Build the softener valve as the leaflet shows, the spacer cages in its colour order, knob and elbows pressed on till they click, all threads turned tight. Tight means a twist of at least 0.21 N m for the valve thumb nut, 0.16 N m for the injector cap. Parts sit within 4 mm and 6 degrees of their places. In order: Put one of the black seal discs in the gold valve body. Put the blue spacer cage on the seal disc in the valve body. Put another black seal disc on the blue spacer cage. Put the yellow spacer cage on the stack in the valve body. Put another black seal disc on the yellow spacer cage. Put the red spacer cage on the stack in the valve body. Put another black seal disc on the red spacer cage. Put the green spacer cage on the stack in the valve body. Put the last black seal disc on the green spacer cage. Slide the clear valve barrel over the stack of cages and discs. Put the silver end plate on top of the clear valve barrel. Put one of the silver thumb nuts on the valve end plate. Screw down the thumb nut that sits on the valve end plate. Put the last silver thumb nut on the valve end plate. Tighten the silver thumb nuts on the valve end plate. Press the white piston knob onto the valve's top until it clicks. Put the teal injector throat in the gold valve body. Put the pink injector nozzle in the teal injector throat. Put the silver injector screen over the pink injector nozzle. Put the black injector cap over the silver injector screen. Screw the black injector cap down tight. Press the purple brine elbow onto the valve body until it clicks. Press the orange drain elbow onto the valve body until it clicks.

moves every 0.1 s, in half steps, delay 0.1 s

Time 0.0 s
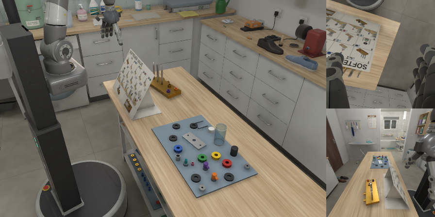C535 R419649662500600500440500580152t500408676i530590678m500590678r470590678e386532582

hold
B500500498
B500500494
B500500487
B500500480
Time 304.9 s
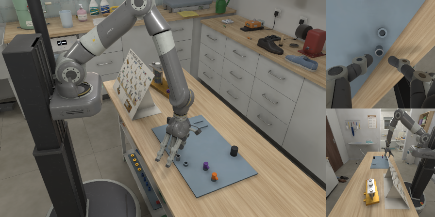C535 R515716478497600496441496419031t500471676i530625657m500526678r470616664e477565518

R502542501r500505496
R500548500
R500540500
R500522500r500505496
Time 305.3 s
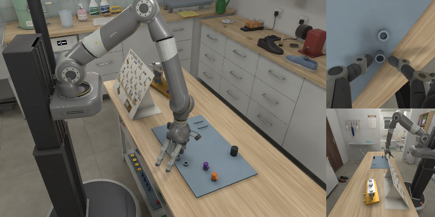C535 R515725478497600496441495419031t500471676i530625657m500526678r470620661e482571516

R500506500r500505496
hold
Rt500504500m500496500
Rt500505500m500495500
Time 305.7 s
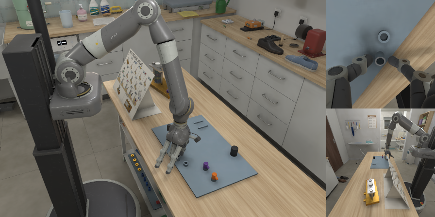C535 R515726478497600496441495419030t500472676i530625657m500526678r470624657e483571515

Rt500505500
Rt500505500m500495500
Rt500505500m500495500
Rt500505500m500495500
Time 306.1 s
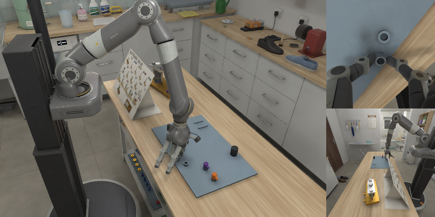C535 R515726478497600496441496419020t500477676i530625657m500521678r470625657e483571515

Rt500503499m500495498r500499501
Rt500509496i500494505m500486494r500495504
Rt500515493i500493506m500476489r500493506
Rt500516493i500493506m500475489r500493506
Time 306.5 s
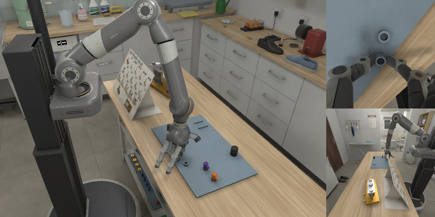C535 R515726478497600496441496419016t500479675i530621660m500519677r470621660e483571515

R500498500t500516493i500492506m500475489r500492506
R500486500t500516494i500492506r500492506
R500474500i500492506r500492506
R500468500i500492505r500492505
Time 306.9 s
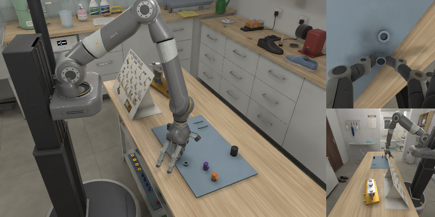C535 R515722478498600496441496419015t500480675i530611668m500519677r470611668e481569516

R500470500i500492505r500492505
R500482500i500492504r500493504
Ri500492504r500493504
hold
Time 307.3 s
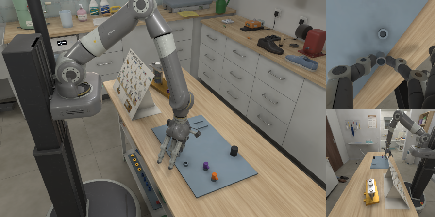C535 R515719478498600496441496419015t500480675i530602673m500519677r470603673e479567517

Ri500493503r500495502
R500500504
R504498528i500496502r500497501
R511494557r500496502
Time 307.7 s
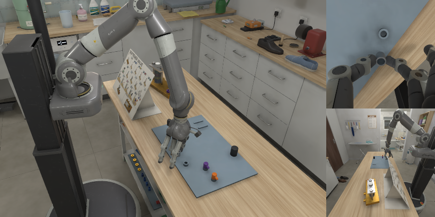C535 R515719480497600496441496419015t500480675i530595676m500519677r470598675e478567519

R517490589
R521488612500498500500
R522488624e471500577
R522490624
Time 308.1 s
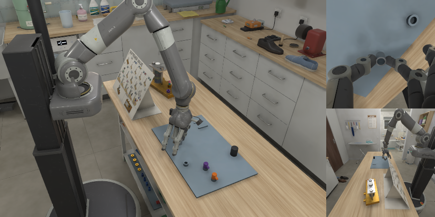C535 R520717503498600496442496419015t500480675i530595676m500519677r470594677e473566534

R522490624
R522488626500498500500
R517488626
R513488626
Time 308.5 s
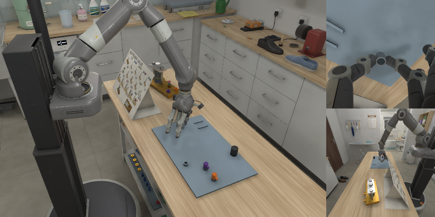C535 R524714531497600496442495419015t500480675i530595676m500519677r470594677e465569551

R510488628502498501500
R508488627
R503488624500498500500
R497488627
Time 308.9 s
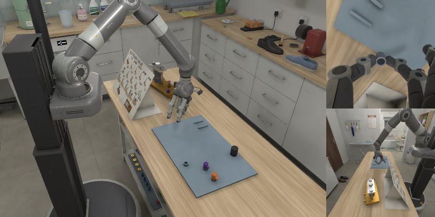C535 R525711559497600496443495418015t500480675i530595676m500519677r470594677e457573564

R491490626
R487488625
R483488625502498501500
R481488624
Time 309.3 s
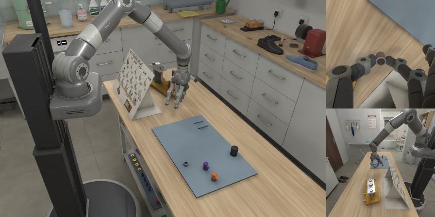C535 R522709587497600496443495418015t500480675i530595676m500519677r470594677e449579574

R476488622
R473488623501498498500
R470490624
R470492624
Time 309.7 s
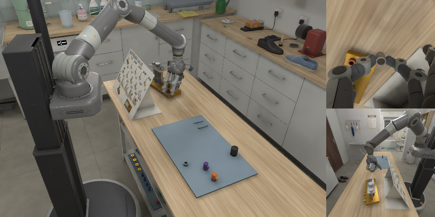C535 R516706615497600495444495417015t500480675i530595676m500519677r470594677e442586582

R472492620502498501500
R472496614
R477502592
R484508565
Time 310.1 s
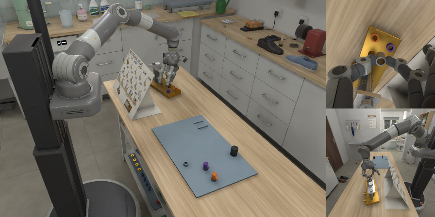C535 R510705639497600495445494417015t500480675i530595676m500519677r470594677e440598587

R493506532
hold
hold
hold
